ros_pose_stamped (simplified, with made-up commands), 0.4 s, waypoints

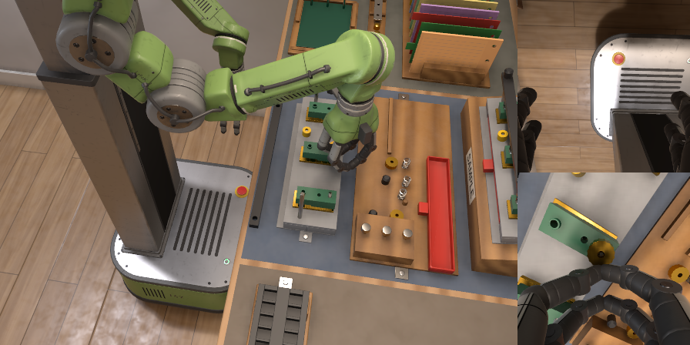R 420 -157 893, 3 -3 -100, 84 55 1, 0, tips 18 -6 142, 18 3 141, -18 5 144, -18 -5 144. L 127 178 603, 0 0 -100, 0 -100 0, 126, tips 18 74 147, 18 -74 147, -18 -74 147, -18 74 147. Base. Camera 357 -750 1692, -10 55 -83, 99 16 -1
right_pose: {position: {x: 0.4201, y: -0.1572, z: 0.8930}, orientation: {x: 0.476, y: 0.879, z: -0.005, w: 0.018}}
right_gripper: {position: 0.0000}
right_thumb: {thumb_x: 0.0177, thumb_y: -0.0056, thumb_z: 0.1422}
right_index: {index_x: 0.0184, index_y: 0.0027, index_z: 0.1412}
right_middle: {middle_x: -0.0184, middle_y: 0.0052, middle_z: 0.1441}
right_ring: {ring_x: -0.0184, ring_y: -0.0052, ring_z: 0.1440}
left_pose: {position: {x: 0.1271, y: 0.1784, z: 0.6026}, orientation: {x: -1.000, y: 0.000, z: 0.001, w: 0.001}}
left_gripper: {position: 0.1261}
left_thumb: {thumb_x: 0.0184, thumb_y: 0.0740, thumb_z: 0.1466}
left_index: {index_x: 0.0184, index_y: -0.0741, index_z: 0.1465}
left_middle: {middle_x: -0.0184, middle_y: -0.0741, middle_z: 0.1465}
left_ring: {ring_x: -0.0184, ring_y: 0.0741, ring_z: 0.1465}
base: {forward: 0.0000, left: 0.0000, turn_left: 0.000}

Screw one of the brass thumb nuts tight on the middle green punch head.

right_pose: {position: {x: 0.4153, y: -0.1520, z: 0.8920}, orientation: {x: 0.469, y: 0.883, z: 0.000, w: 0.008}}
right_gripper: {position: 0.0423}
right_thumb: {thumb_x: 0.0183, thumb_y: -0.0268, thumb_z: 0.1473}
right_index: {index_x: 0.0184, index_y: 0.0311, index_z: 0.1478}
right_middle: {middle_x: -0.0184, middle_y: 0.0252, middle_z: 0.1471}
right_ring: {ring_x: -0.0184, ring_y: -0.0252, ring_z: 0.1470}
left_pose: {position: {x: 0.1264, y: 0.1793, z: 0.6018}, orientation: {x: -1.000, y: 0.000, z: 0.000, w: 0.000}}
base: {forward: -0.0001, left: -0.0001, turn_left: 0.000}
